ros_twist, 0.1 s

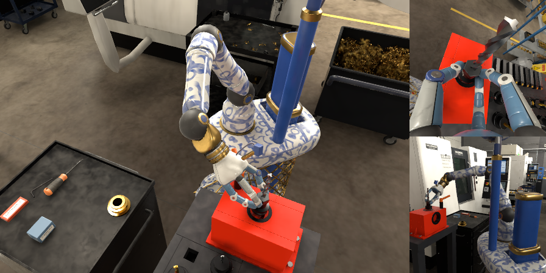R 259 508 1167, -43 62 -65, 83 56 -2, 22, tips 0 -37 151, 7 6 147, -7 8 148. Camera 520 839 1824, -24 -65 -72, -94 34 0

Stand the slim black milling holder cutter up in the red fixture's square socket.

twist: {linear: {x: -0.003, y: 0.006, z: -0.007}, angular: {x: 0.00, y: 0.00, z: 0.00}}
gripper: {position: 0.022}
thumb: {thumb_x: 0.000, thumb_y: 0.000, thumb_z: 0.000}
index: {index_x: 0.000, index_y: 0.000, index_z: 0.000}
middle: {middle_x: 0.000, middle_y: 0.000, middle_z: 0.000}
